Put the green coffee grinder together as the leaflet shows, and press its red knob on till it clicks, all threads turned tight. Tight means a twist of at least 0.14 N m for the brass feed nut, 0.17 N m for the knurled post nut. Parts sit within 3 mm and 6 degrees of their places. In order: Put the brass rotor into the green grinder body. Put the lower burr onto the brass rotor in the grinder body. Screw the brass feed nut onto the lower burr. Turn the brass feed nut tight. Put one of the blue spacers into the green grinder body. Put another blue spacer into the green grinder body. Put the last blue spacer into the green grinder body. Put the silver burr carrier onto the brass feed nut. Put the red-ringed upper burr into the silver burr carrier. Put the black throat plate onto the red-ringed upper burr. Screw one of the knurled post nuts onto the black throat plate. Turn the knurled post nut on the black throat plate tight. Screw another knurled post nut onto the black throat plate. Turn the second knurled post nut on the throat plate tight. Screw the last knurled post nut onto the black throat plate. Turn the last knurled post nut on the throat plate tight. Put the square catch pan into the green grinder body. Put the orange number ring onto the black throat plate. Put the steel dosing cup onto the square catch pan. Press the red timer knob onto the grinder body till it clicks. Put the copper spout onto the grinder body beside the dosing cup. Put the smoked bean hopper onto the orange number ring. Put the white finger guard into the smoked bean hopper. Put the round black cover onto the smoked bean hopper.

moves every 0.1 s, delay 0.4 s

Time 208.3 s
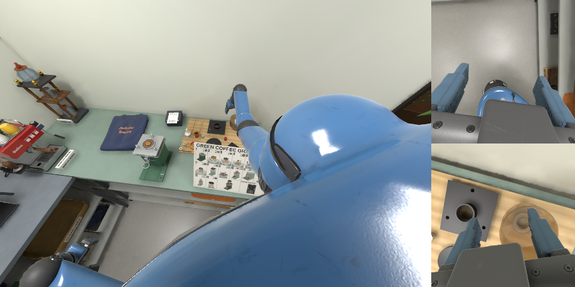C555 R527680449489594532595501532068e532617351 L370680243468594512537501593094e456654208 E462555

B525522498
B518516498
B510509499
hold
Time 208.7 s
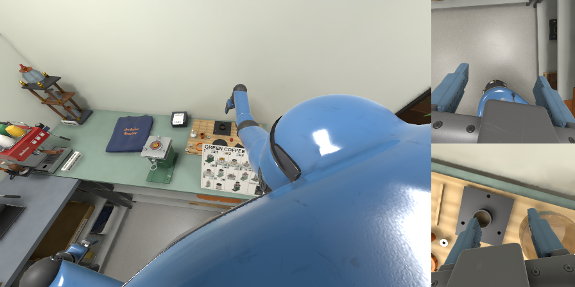C555 R528680449489594531595500532068e533617351 L371681242468594512537501593094e457654208 E462555

L504497499
hold
hold
hold
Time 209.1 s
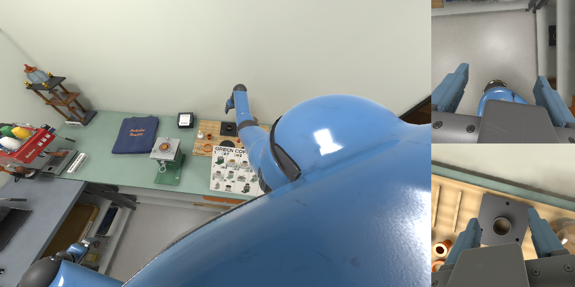C555 R528680449489594531595500532068e536617350 L371681242468594512537500593094e460654207 E462555

hold
hold
hold
hold
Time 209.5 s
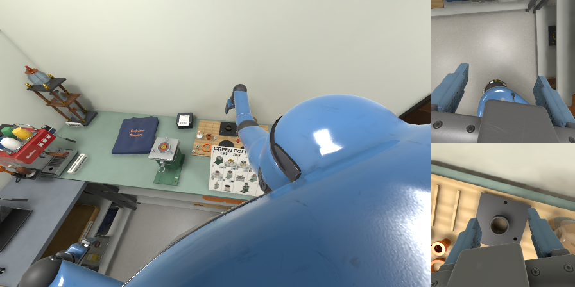C555 R527680449489594531595501532068e534617351 L370680242468594512537501593094e458654208 E462555

R501506495501500500500
R499514489502500500500
R497526485
R497534483
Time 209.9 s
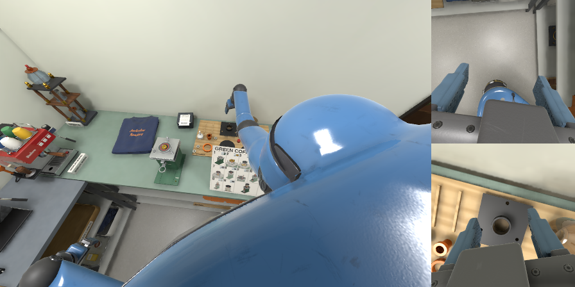C555 R528680449489594531595500532068e535617351 L371680242468594512537501593094e459654207 E462555

R498537485499500500500
R499534489
R500524494499500500500
R500514496
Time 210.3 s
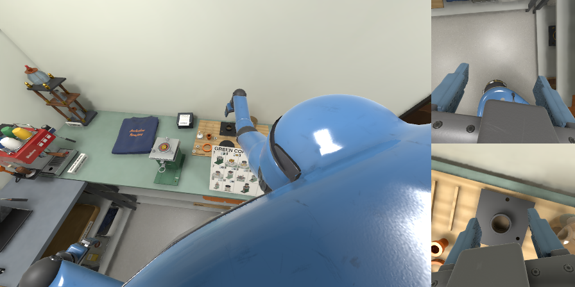C555 R527688444489594533595500532068e534625344 L370680242468594512537501593094e459654207 E462555

R500506499
R500503499
hold
hold
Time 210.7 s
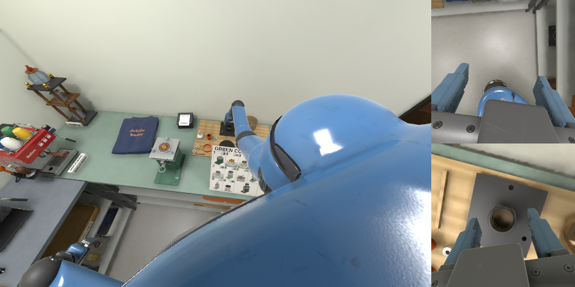C555 R526701439489594531595500532068e534626343 L370680242468594512537501593094e458654207 E462555

hold
R499507499
R498515498
R499518497
R500518496501500500500
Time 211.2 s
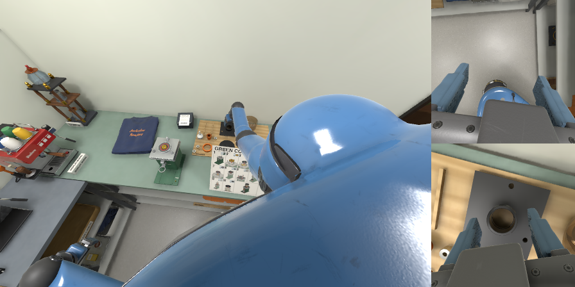C555 R526702439489594531595500532068e534626344 L370680242468594512537501593094e459654207 E462555

R500514497
R500509498
R500503499
hold
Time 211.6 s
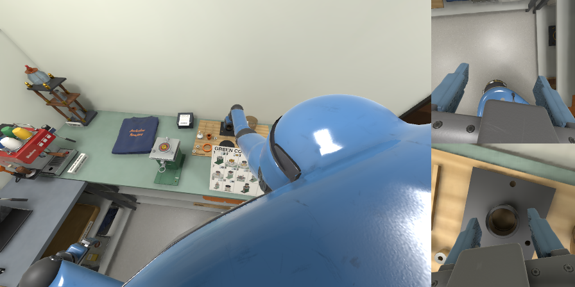C555 R526709438489594532595500532068e534624345 L371680242468594512537501593094e459654207 E462555

hold
R500500500500500500471
hold
hold
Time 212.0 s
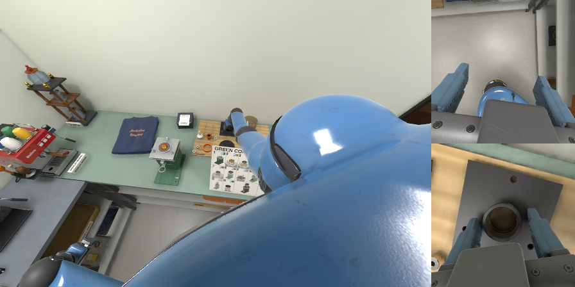C555 R526712437489594532595500532068e534623346 L370680242468594512537501593094e458654207 E462555

hold
hold
hold
hold
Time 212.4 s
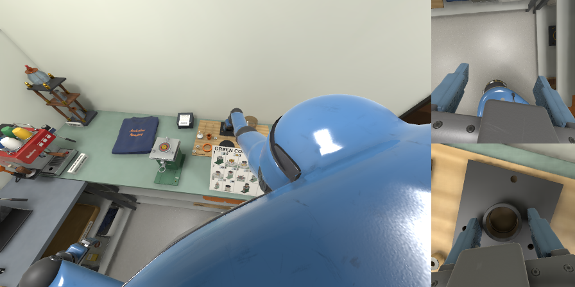C555 R526713437489594532595500532068e534622346 L370680242468594512537501593094e458654207 E462555

hold
R500498500
R499489501499500500500
R496478501497500500500
R487467498495500499500
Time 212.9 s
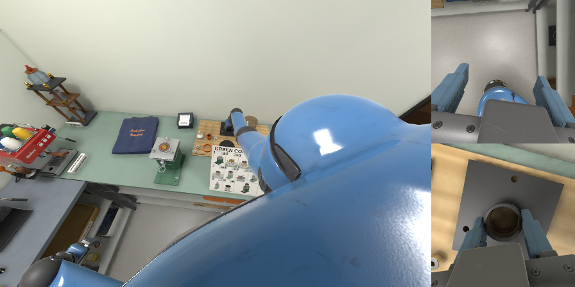C555 R526713437489594532595500532051e534622346 L370680242468594512537501593094e458654207 E462555

R478459493492499498500
R471458487491499498500
R468461484492500498500
R466465480493500499500
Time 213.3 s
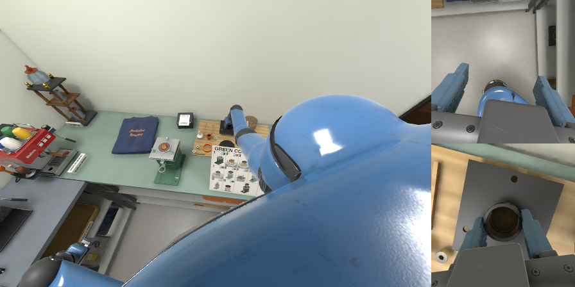C555 R523704437490595528595501532051e532625344 L370680242468594512537501593094e458654207 E462555

R464467478495500500500
R464470476496500500500
R463472474
R463474472
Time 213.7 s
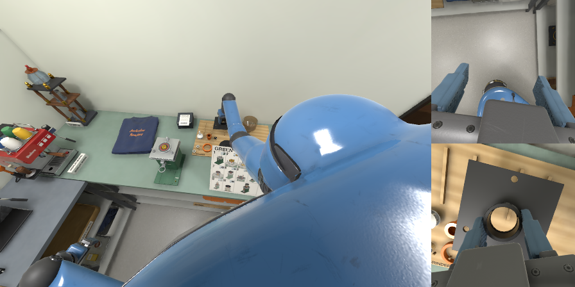C555 R510686430492598517595502532051e526627341 L371680242468594512537501593094e459654207 E462555

R462476470
R462478469
R462480469501500500500
R462482469502500500500
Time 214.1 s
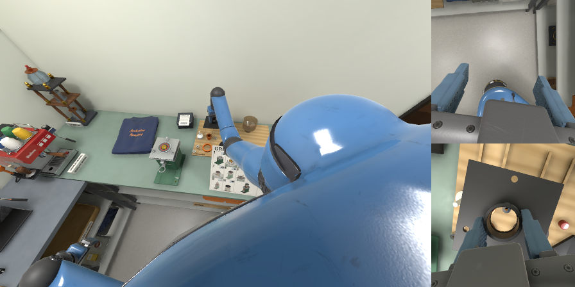C555 R494674419492599514595503532051e519631335 L370680242468594512537501593094e458654207 E462555

R461483469502500500500
R461484468502500500500
R461485468502500500500
R461488468503500500500
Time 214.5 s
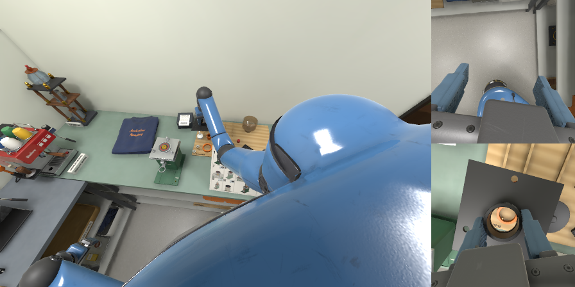C555 R477665405493599515595502532051e512635328 L370680242468594512537501593094e459654207 E462555

R461489468503500500500
R461489468503500500500
R461490468503500501500
R461492467503499501500
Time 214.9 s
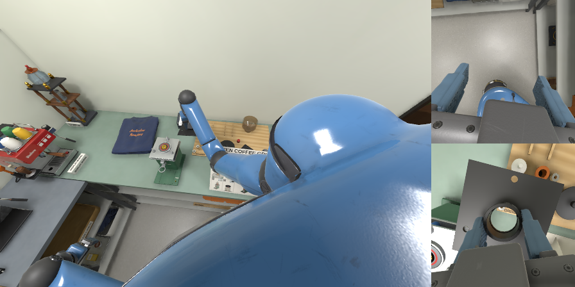C555 R460659391493598519595500532051e505637321 L371680242468594512537501593094e459654207 E462555

R461495467503500500500
R462500469503500501500
R466506473504499502500
R478509483504500503500
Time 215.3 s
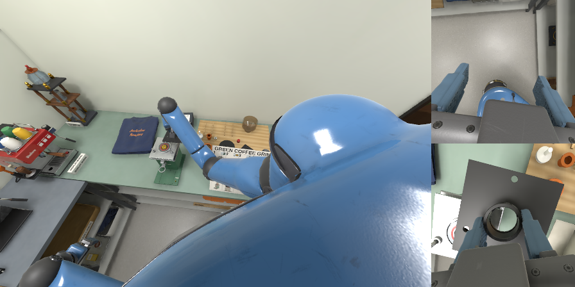C555 R443655376493597524595499532051e497637314 L371680242468594512537501593094e459654207 E462555

R491509493503500503500
R498507498
R500505499501500501500
R500502500
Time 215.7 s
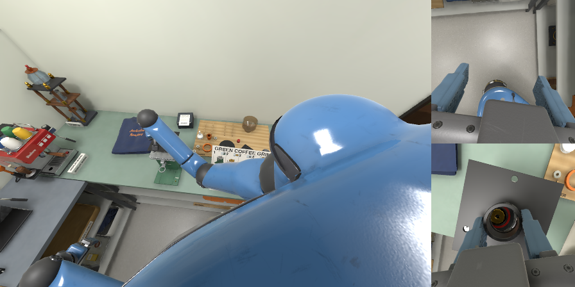C555 R429657365491595530595499532051e493638307 L371680243468594512537501593094e459654208 E462555

R499500500501500500500
hold
hold
hold
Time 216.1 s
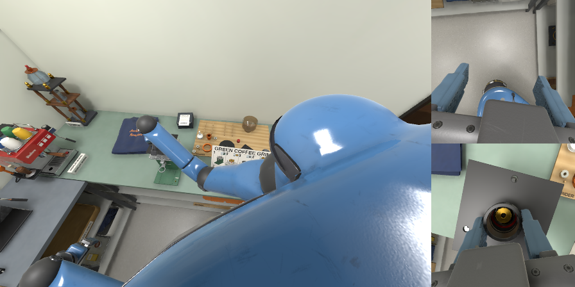C555 R428659364489594532595500532051e494639305 L370680242468594512537501593094e458654207 E462555

hold
R501501500
R500502499
R500503499
R500504499
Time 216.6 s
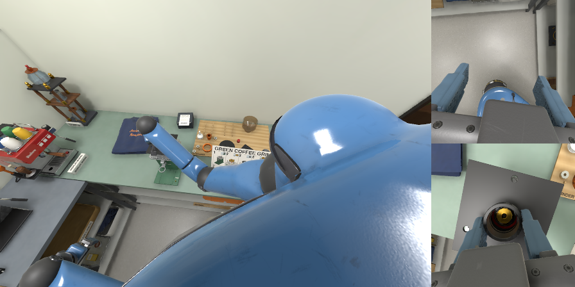C555 R427659365489594532595500532051e494639306 L370680242468594512537501593094e459654207 E462555

R500505500
R500504500
R501504500
R501504499
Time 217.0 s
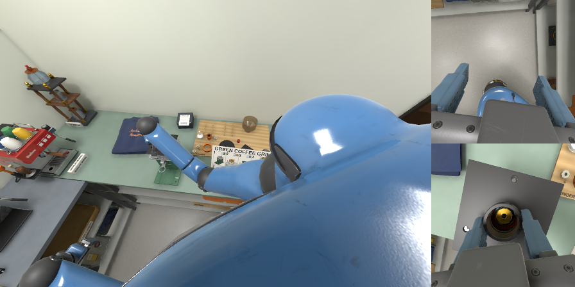C555 R428661364489594532595500532051e494639305 L371680242468594512537501593094e459654207 E462555

R500504499
R500504500
hold
R500500500
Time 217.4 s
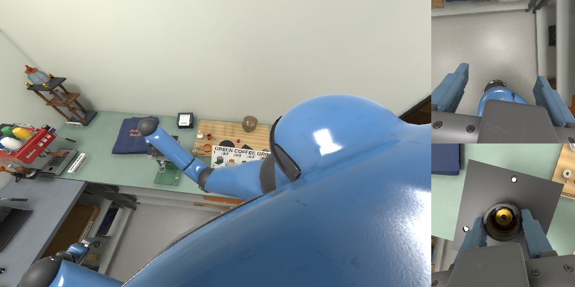C555 R428663364489594532595500532051e495640305 L371680242468594512537501593094e459654207 E462555

hold
hold
hold
hold
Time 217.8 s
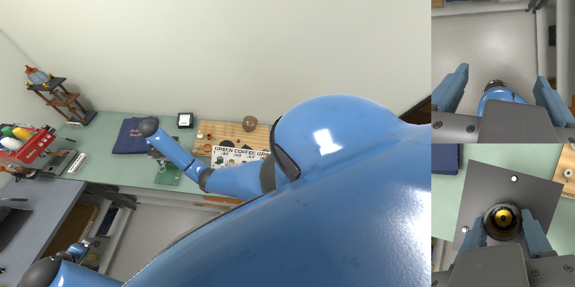C555 R427664364489594532595500532051e495640304 L371680242468594512537501593094e459654207 E462555

R500501499
R500503499
R500503499
R500503500
R500503500
R501502500
hold
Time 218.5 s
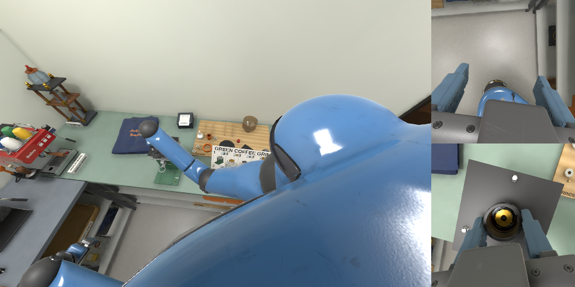C555 R427666364489594532595500532051e495640304 L371680242468594512537501593094e459654207 E462555

hold
R500500500500500500510
hold
hold
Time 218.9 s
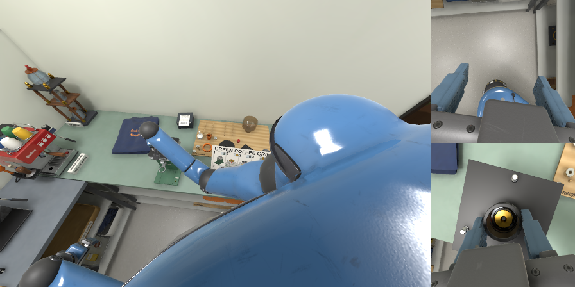C555 R427667364489594532595500532051e496640304 L371680242468594512537501593094e459654207 E462555

hold
R500498499
R500490499
R502482501500499500500
R509477506497495498500
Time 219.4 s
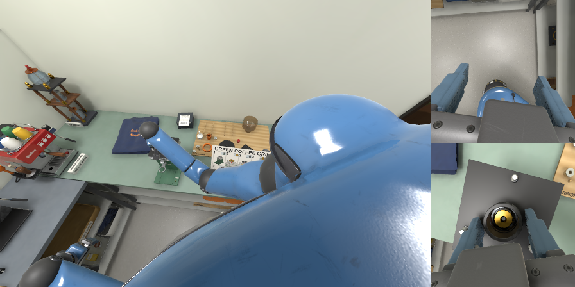C555 R427667364489594532595500532061e496640304 L370680242468594512537501593094e459654207 E462555

R518478512494491496500
R530490521493490495500
R539503528492490495479
R543512531492490495500
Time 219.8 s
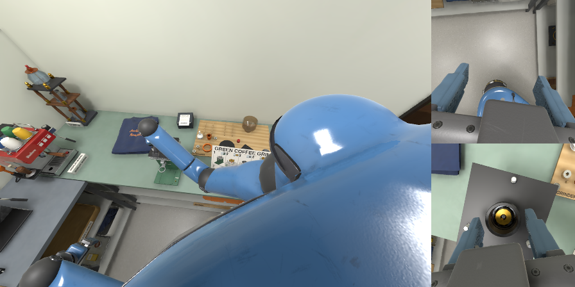C555 R429660365489595530594500535061e494639306 L371680243468594512537500593094e459654208 E462555

R543516531493490495500
R541518530492491495500
R540520529492491496500
R539522529493491496500
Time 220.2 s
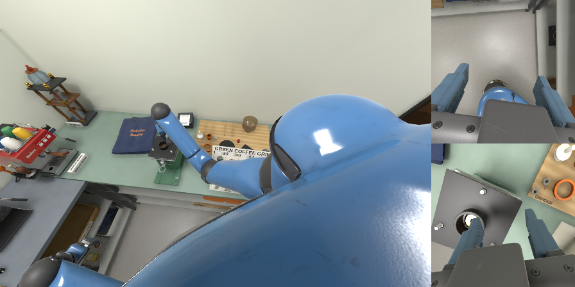C555 R445660377492598517587498550061e499637315 L371680242468594512537501593094e459654207 E462555

R539524529494491496500
R538524529494491497500
R537526529495492498500
R537528529496492498500
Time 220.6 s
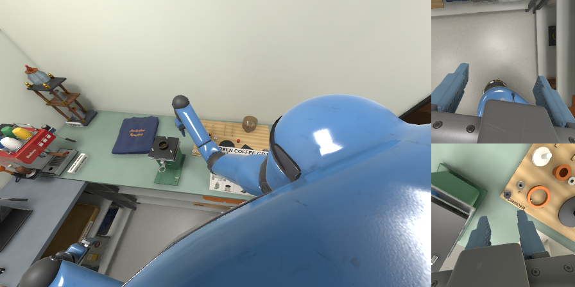C555 R463669390497600504578499562040e505635324 L371680242468594512537500593094e459654208 E462555

R537529527497491498500
R536531525498491499500
R535533522500492499500
R532536518501492500500
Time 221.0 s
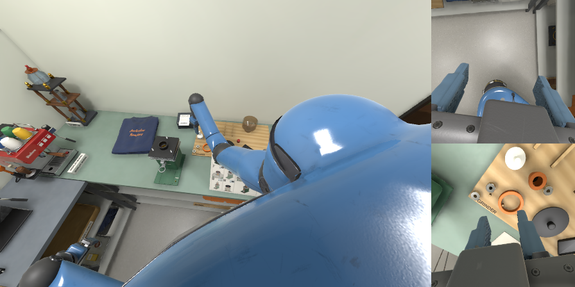C555 R479681403501600495569503572040e511631333 L370680242468594512537501593094e458654207 E462555

R526538513502492500500
R516531508502495500500
R507521503501497500500
R502510501
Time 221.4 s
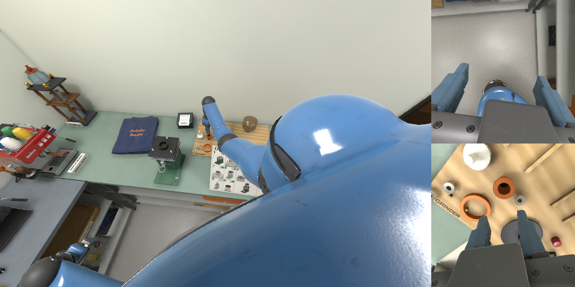C555 R495696413502600493559504581040e516625341 L370680242468594512537501593094e459654207 E462555

R499503500501500500500
R499500500
hold
hold
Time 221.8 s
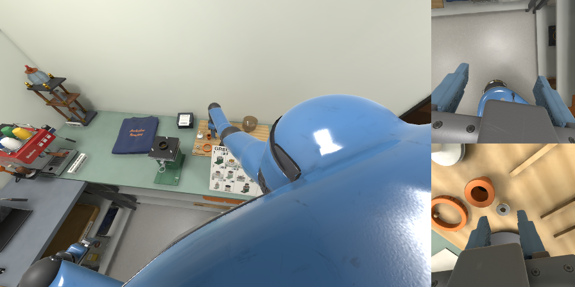C555 R500706415503600494554503584040e517621345 L370680242468594512537501593094e458654207 E462555

hold
R499500501
hold
hold
hold
